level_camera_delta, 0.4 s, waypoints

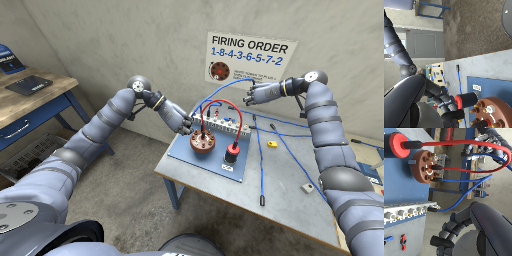R 255 397 523, -17 68 71, -96 5 -28, 10, tips 16 32 124, 24 56 125, 6 56 126, -10 42 56, -22 42 51. L -15 418 379, 58 74 35, -47 -4 88, 10, tips 15 -30 124, 25 -55 125, 7 -56 126, -10 -42 56, -22 -42 51. Base. Camera 638, 0 74 67, 100 0 0

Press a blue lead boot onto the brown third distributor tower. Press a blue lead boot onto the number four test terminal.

R444544524500502500490t500518494i498493497m500491496r500500500l500500500 L507533529501498500490t502482494i497509497m499509495r500500500l501501501 B500500500
